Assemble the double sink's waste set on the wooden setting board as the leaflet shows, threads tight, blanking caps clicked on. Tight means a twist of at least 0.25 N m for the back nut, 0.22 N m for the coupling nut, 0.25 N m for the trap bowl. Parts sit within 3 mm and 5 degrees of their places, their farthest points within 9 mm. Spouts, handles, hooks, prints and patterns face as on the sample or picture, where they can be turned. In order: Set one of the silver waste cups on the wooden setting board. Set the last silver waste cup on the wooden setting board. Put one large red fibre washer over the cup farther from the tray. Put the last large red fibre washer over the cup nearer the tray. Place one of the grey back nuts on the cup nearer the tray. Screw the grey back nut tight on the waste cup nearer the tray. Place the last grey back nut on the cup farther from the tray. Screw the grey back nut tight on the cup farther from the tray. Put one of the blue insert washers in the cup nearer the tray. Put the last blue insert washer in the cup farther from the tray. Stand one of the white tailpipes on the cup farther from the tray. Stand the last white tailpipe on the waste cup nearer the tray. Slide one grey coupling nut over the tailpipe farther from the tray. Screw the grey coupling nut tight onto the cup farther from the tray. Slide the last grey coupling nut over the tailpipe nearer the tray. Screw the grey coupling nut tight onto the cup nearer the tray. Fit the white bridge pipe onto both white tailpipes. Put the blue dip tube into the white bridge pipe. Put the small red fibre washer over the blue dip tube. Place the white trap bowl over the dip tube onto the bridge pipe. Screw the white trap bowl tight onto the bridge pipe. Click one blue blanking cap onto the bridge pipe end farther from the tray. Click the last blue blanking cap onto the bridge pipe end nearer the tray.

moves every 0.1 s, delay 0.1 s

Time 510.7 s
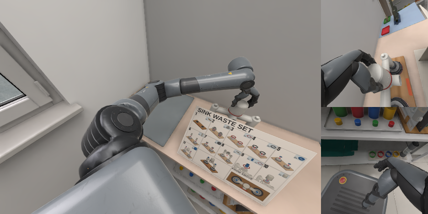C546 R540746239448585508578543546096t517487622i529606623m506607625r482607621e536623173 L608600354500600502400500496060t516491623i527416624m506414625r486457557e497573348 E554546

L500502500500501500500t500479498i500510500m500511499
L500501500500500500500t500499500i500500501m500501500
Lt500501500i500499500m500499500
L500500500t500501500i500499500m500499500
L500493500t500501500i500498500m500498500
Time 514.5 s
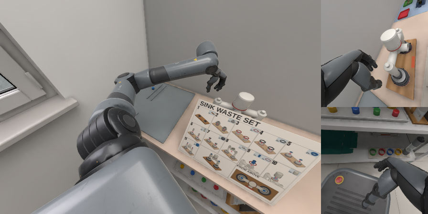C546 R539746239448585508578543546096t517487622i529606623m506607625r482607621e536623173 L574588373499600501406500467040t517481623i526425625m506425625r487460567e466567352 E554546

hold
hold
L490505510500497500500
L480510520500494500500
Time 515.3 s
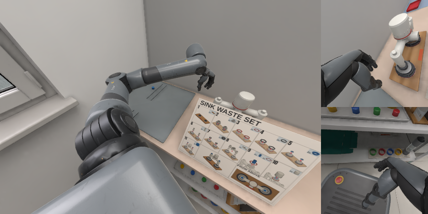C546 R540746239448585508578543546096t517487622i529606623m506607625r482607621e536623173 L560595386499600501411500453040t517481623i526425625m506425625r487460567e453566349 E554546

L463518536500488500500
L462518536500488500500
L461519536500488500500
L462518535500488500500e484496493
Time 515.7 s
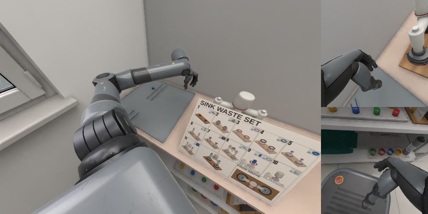C546 R539746239448585508578543546096t517487622i529606623m506607625r482607621e536623173 L543603402499600501421500439040t517481623i526425625m506425625r487460567e443564345 E554546

L462518536500488500500e487496494
L463518536500489500500
L463519536500489500500
L462519535500488500500
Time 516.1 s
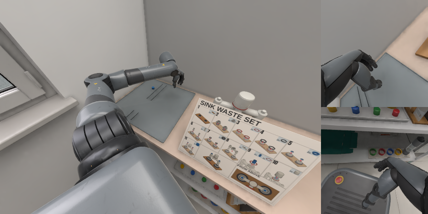C546 R540746239448585508578543546096t517487622i529606623m506607625r482607621e536623173 L527611417500600500433500426040t517481623i526425625m506425625r487460567e439564343 E554546

L462518535500488500500
L462518536501488500500
L462518536501488500500
L462518536500488500500
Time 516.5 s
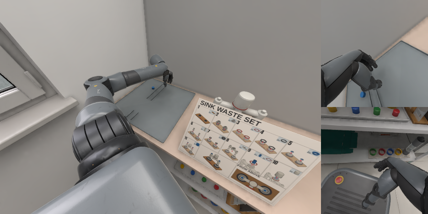C546 R540746239448585508578543546096t517487622i529606623m506607625r482607621e536623173 L510619433500600500447500415040t517481623i526425625m506425625r487460567e440567343 E554546

L463517536500489500500
L463518535500489500500
L465518533501489500500
L470518529501490500500
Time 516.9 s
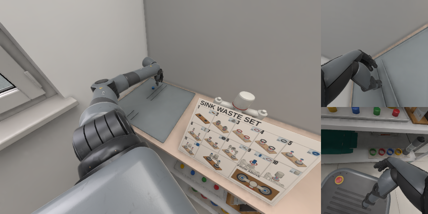C546 R540746239448585508578543546096t517487622i529606623m506607625r482607621e536623173 L493626448501600499462500407040t517481623i526425625m506425625r487460567e447572345 E554546

L480519520500493501500
L490520511500496501500
L497515505501498500500
L499509501501499500500
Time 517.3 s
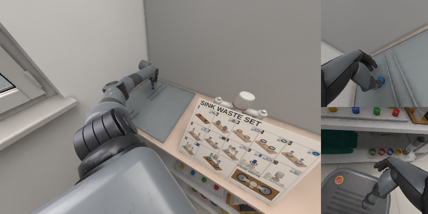C546 R539746239448585508578543546096t517487622i529606623m506607625r482607621e536623173 L485635455500600499471499404040t517481623i526425625m506425625r487460567e454575347 E554546

L500503500
hold
hold
hold
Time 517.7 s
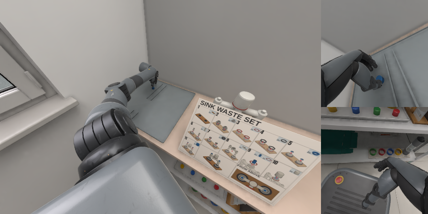C546 R539746239448585508578543546096t517487622i529606623m506607625r482607621e536623173 L485636455500600500471500404040t517481623i526425625m506425625r487460567e454576347 E554546

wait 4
L500499500
hold
hold
hold
L497507498
L495514497
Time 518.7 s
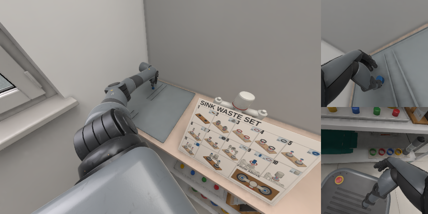C546 R539746239448585508578543546096t517487622i529606623m506607625r482607621e536623173 L485636455500600500471500404040t517481623i526425625m506425625r487460567e454576346 E554546

L496515498
L498512499
L500508499
L500505500
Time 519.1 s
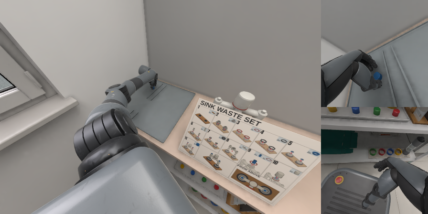C546 R540746239448585508578543546096t517487622i529606623m506607625r482607621e536623173 L484642454500600500471500404040t517481623i526425625m506425625r487460567e455578346 E554546

hold
hold
hold
Lt500494500i499506500m500505500
hold
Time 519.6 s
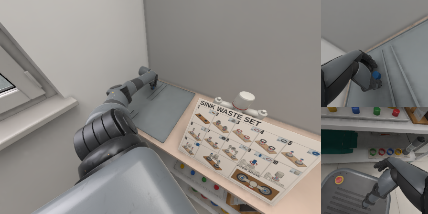C546 R540746239448585508578543546096t517487622i529606623m506607625r482607621e536623173 L484643454500600500471500404039t517481623i526425625m506425625r487460567e455578346 E554546

Li499506500m500505500
Lt500496500i499506500m500505500
Lt500496500i499506500m500505500
Li499506500m500505500
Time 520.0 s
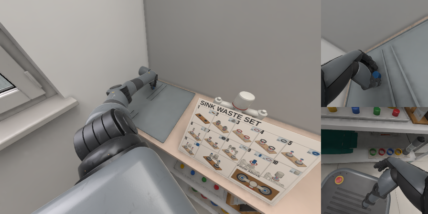C546 R540746239448585508578543546096t517487622i529606623m506607625r482607621e536623173 L484643454500600500471500404025t517475624i525433625m506432625r487460567e455578346 E554546

Lt500496500i499506500m500505500
Lt500496500i499506500m500505500
Lt500501500i500501500m500506500
Lt500494499i500504499m500502499r500500499
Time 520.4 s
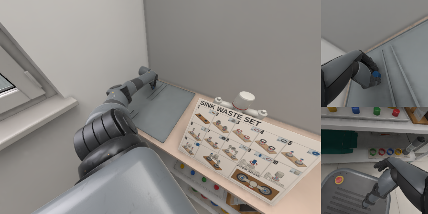C546 R539746239448585508578543546096t517487622i529606623m506607625r482607621e536623173 L484643454500600500471500404019t517473624i525439626m506437625r487460567e455578346 E554546

Lt501485496i499508497m500505497r500500497
Lt502477493i499511496m500507496
L502493498500501500500t502482495i499509497m500507497r500500497
L506480495500502500500t502482495i499510497m500508497r500500497
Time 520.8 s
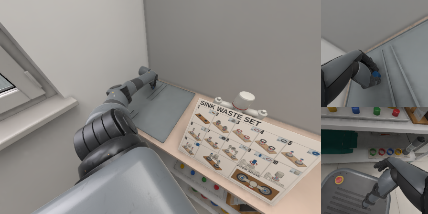C546 R539746239448585508578543546096t517487622i529606623m506607625r482607621e536623173 L484643454500600500471500404016t516471623i525440625m506438624r487460564e454578346 E554546

L515472488500505500500r500500497e478486497
L528472478500509500500r500500497
L537476470500512500500t503481494r500500497
L540478468500514500500t503479493i499511496m500510496
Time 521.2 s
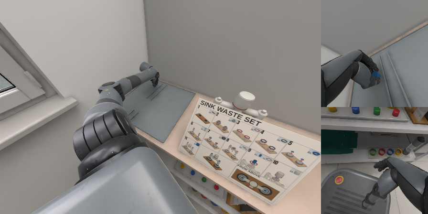C546 R540746239448585509578543546096t517487622i529606623m506607625r482607621e536623173 L493632448500600501462500408016t516471624i525440625m506438625r487460561e445572344 E554546

L541478468499514500500t504477492i499513495m500511495r500499497
L541478468499513500500t504476492
L542477468500513500500
L540478468500514500500r500499499
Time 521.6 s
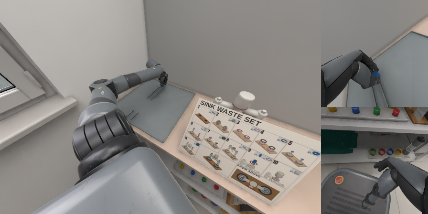C546 R540746239448585508578543546096t517487622i529606623m506607625r482607621e536623173 L511623434499600500444500417015t517471623i525440625m506438624r487459557e442569343 E554546

L540478469499514499500
L541478468499513499500
L541478469500513500500
L540478469500513500500
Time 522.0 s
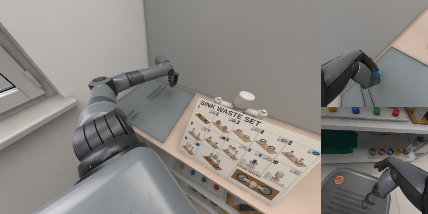C546 R540746239448585508578543546096t517487622i529606623m506607625r482607621e536623173 L528613420500600500429500430015t517471623i525440625m506438624r487458557e444567345 E554546

L541478468499514500500
L541478468499514500500
L541478469500513500500e519497508
L540479469500513500500
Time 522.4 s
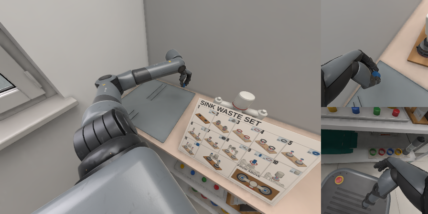C546 R540746239448585508578543546096t517487622i529606623m506607625r482607621e536623173 L546604407500600500416500446015t517471623i525440625m506438624r487458557e451566348 E554546

L540478468500513500500
L541478468500513499500
L541478469500513499500
L540478469499513500500
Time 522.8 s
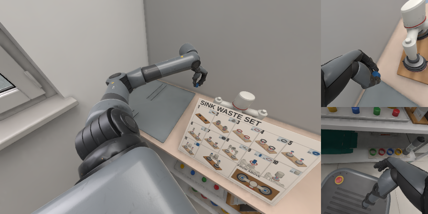C546 R540746239448585508578543546096t517487622i529606623m506607625r482607621e536623173 L564594393500600501407500463015t517471623i525440625m506438624r487458557e463567351 E554546

L540477469499513500500
L540478469500513500500
L541478468500514499500
L541478469500513499500
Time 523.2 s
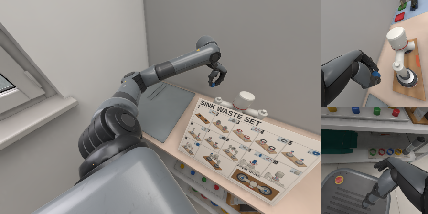C546 R539746239448585508578543546096t517487622i529606623m506607625r482607621e536623173 L582585380500600500402500483015t517471623i525440625m506438624r487458557e480566353 E554546

L540478469500513500500
L540478468500513500500
L541478468500513499500
L541479469500513499500
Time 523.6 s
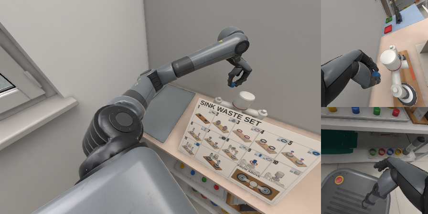C546 R539746239448585508578543546096t517487622i529606623m506607625r482607621e536623173 L600575366500600500400500503015t517471623i525440625m506438624r487458557e498562350 E554546

L540479468500513500500
L541480467500513500500
L542487468500513500500
L543496467500513499500
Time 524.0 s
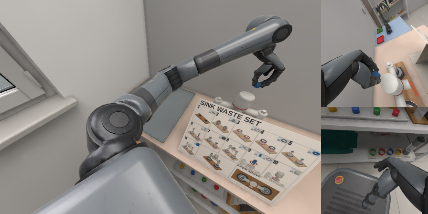C546 R539746239448585508578543546096t517487622i529606623m506607625r482607621e536623173 L618567353500600500403500522015t517471623i525440625m506438624r487458557e518553342 E554546

L536512472501512499500
L524532482501509499500
L512544492500505500500
L504544499e497518500
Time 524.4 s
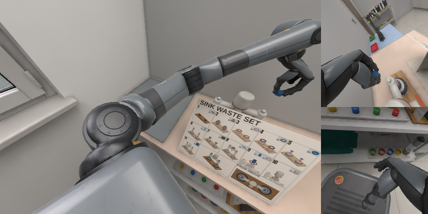C546 R539746240448585509578543546096t517487622i529606623m506607625r482607621e536623173 L631575343500600500407500537015t517471623i525440625m506438624r487458557e527555335 E554546

L500536501
L500525500500500499500
L500516499
L500508499
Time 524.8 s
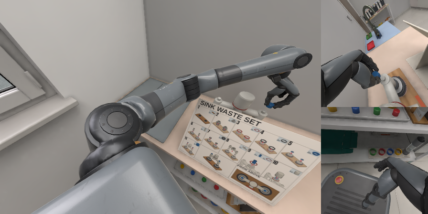C546 R539746239448585508578543546096t517487622i529606623m506607625r482607621e536623173 L632589342500600500408500538015t517471623i525440625m506438624r487458557e526561335 E554546

L500503500
L499502501
hold
L500500500
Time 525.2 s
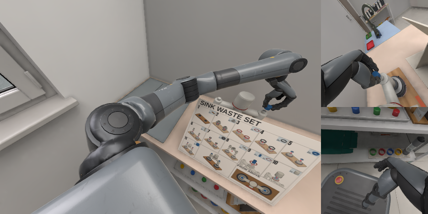C546 R539746239448585508578543546096t517487622i529606623m506607625r482607621e536623173 L632591342500600500408500538015t517471623i525440625m506438624r487458557e525562335 E554546

hold
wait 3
L499501500499500501500
L499503499496500502500
L499504499494500502500
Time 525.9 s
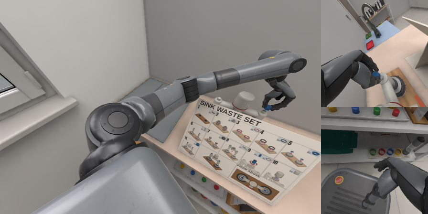C546 R540746239448585508578543546096t517487622i529606623m506607625r482607621e536623173 L631592342499600497408500538015t517471623i525440625m506438624r487458557e526561335 E554546

L500505500495500501500
L500505500497500501500
L499505500
L499505500
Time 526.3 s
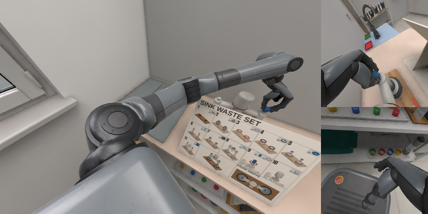C546 R539746239448585508578543546096t517487622i529606623m506607625r482607621e536623173 L631594342497600492408500538015t517471623i525440625m506438624r487458557e527562334 E554546

L500505501
L500505501
L500505500
L500505500
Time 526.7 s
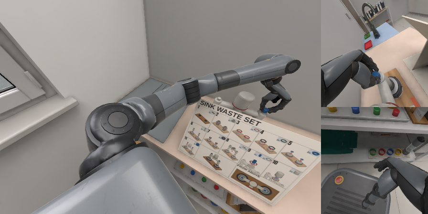C546 R539746239448585508578543546096t517487622i529606623m506607625r482607621e536623173 L631596342497600492408500538015t517471623i525440625m506438624r487458557e527563334 E554546

L500505500
L500504500
hold
hold
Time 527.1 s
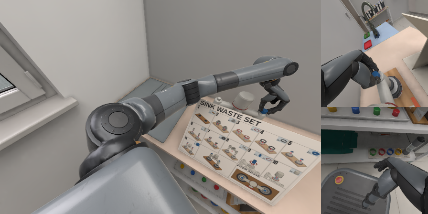C546 R540746239448585508578543546096t517487622i529606623m506607625r482607621e536623173 L631597342497600492408500538015t517471623i525440625m506438624r487458557e527563334 E554546

L500502500t506464484i498519492m500516493
L500505500t507456477i498524489m500520490
L500507500t508456476r500499500
L500508500t508456476i498525489m500521490
L500511500
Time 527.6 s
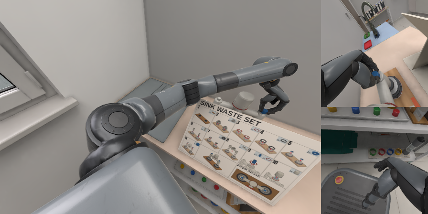C546 R540746239448585509578543546096t517487622i529606623m506607625r482607621e537623173 L631598342498600492408501538014t517470623i525440625m506438624r486457557e527564334 E554546

L500513500
L500515501
L500517501
L500519501t506457477m500522488
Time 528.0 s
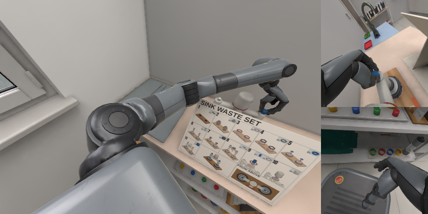C546 R540746240448585509578543546096t517487622i529606623m506607625r482607621e537623174 L632598342499600493408502538014t518469623i525440625m506438624r486457557e527564334 E554546

L500521501
L501523501
L501525501
L500526501
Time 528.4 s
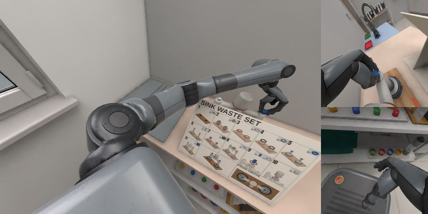C546 R541746240448585509578543546096t517487622i529606623m506607625r482607621e538624174 L632599342500600493408502538014t517470623i525441625m506439624r486457557e528565335 E554546

hold
hold
hold
L500513501499500502500t503476492i499512496m500512496
L500502501500500500500t501500500i500499500m500501500
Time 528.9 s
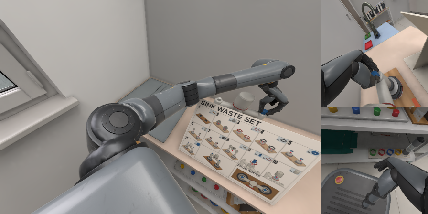C546 R541746240448585509578543546096t517487622i529606623m506607625r482607621e538624174 L632599342500600493408502538013t517470623i525442625m506438623r486457557e527565335 E554546

L500500500t500501500m500499500
L500501500t500501500i500499500
L500499500499500502500t500501500i500499500m500498500
L500494500499500503500t500501500i500498500m500498500
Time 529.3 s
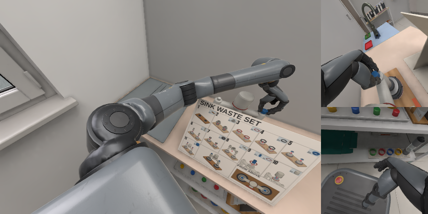C546 R540746239448585509578543546096t517487622i529606623m506607625r482607621e536623173 L631598342500600493407502538019t517473624i525439625m506436624r486457557e526565334 E554546

L500476501499497502500t500507499i501489499m500491500r500501504
L499457503500494501500t500509499i501487499m500488500r500501505
L494449511500492500500t500506500i501491500m500492501r500501505
L489456521500492500500t500502501m500498501r500501505
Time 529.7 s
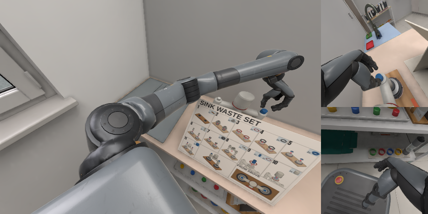C546 R539746239448585508578543546096t517487622i529606623m506607625r482607621e536623173 L631586343497600492405500533036t517480623i526428624m506426624r487458561e526558335 E554546

L484474536500492500500r500501504e487484512
L480494546500492500500t500499500r500501504e485492514
L475507549500491500500t500499500
L470512545500491500500
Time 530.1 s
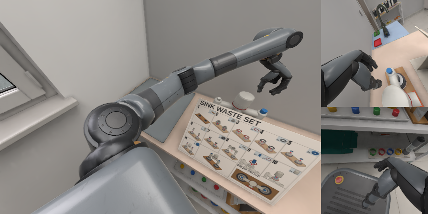C546 R539746239448585508578543546096t517487622i529606623m506607625r482607621e536623173 L623577359499600492402500520037t517480624i526427625m506426625r487459566e520555341 E554546

L464513539500492500500
L459513534500492500500
L454514528500492500500
L452515523500492500500
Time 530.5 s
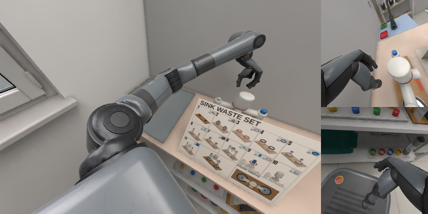C546 R539746239448585508578543546096t517487622i529606623m506607625r482607621e536623173 L607583375500600492400501508037t517480624i526427625m506426625r487459566e503562349 E554546

L456518518500492500500
L463522514500493500500e458511507
L477526508
L491526503499498501500
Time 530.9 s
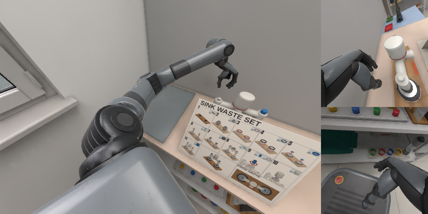C546 R540746239448585509578543546096t517487622i529606623m506607625r482607621e536623173 L589591382501600492400501497037t517480624i526427625m506427625r487459566e486568352 E554546

L499520501
L501513500
hold
hold
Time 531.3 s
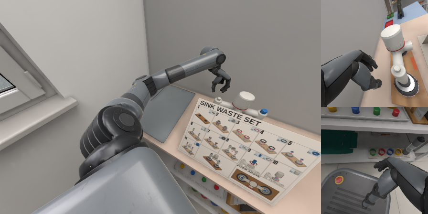C546 R539746239448585508578543546096t517487622i529606623m506607625r482607621e536623173 L588599383501600491400500496037t517480624i526427625m506427625r487459566e484570351 E554546

hold
L500500500 B500500503
B500500511
B500500524
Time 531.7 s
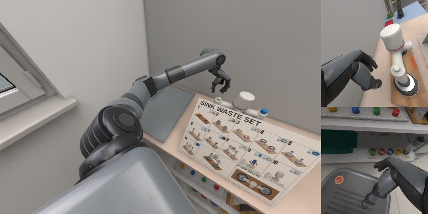C546 R539746239448585508578543546096t517487622i529606623m506607625r482607621e536623173 L588599383501600491400500496037t517480624i526427625m506427625r487459566e484570351 E554546

L498500501 B500500538
B500500549
B500500558
L499500500 B500500565
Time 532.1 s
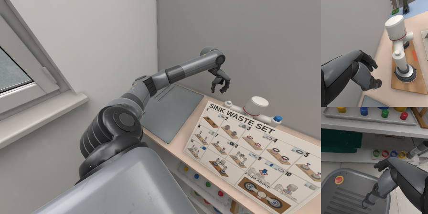C546 R539746239448585508578543546096t517487622i529606623m506607625r482607621e537623174 L588599383501600491400500496037t517480624i526427625m506427625r487459566e482570351 E554546

B500500571
L499499500 B500500575
B500500578
B500500579
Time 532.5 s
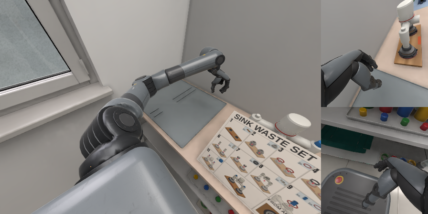C546 R539746239448585508578543546096t517487622i529606623m506607625r482607621e538623174 L587599383501600491400500496037t517480624i526427625m506427625r487459566e480570351 E554546

B500500576
R500500500 L500500500 B500500572
B500500565
B500500557
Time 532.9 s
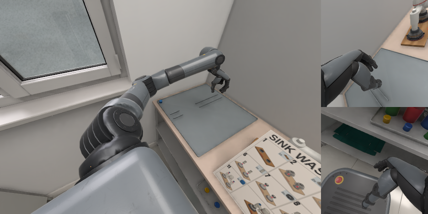C546 R540746239448585508578543546096t517487622i529606623m506607625r482607621e537623174 L587599383501600491400500496037t517480624i526427625m506427625r487459566e481570351 E554546

L501500499 B500500548
B500500537
L502500498 B500500525
B500500513
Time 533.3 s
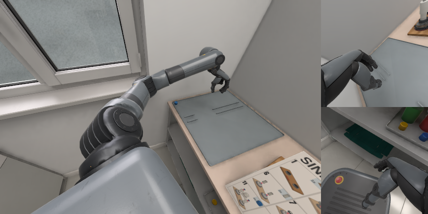C546 R540746239448585508578543546096t517487622i529606623m506607625r482607621e537623173 L588599383501600491400500495037t517480624i526427625m506427625r487459566e484570351 E554546

L502500499
hold
hold
hold
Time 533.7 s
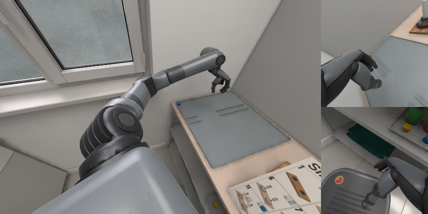C546 R539746239448585508578543546096t517487622i529606623m506607625r482607621e536623173 L588599383501600491400500496037t517480624i526427625m506427625r487459566e485570351 E554546

hold
L490506504502498501500
L479513508505495502500
L469520512507492503500
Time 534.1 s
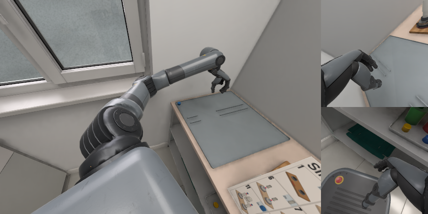C546 R539746239448585508578543546096t517487622i529606623m506607625r482607621e536623173 L585601384500600493400499493037t517480624i526427625m506427625r487459566e480571352 E554546

L464523514507491503500
L462524515508491503500
L462524515509491503500
L462525515509491503500
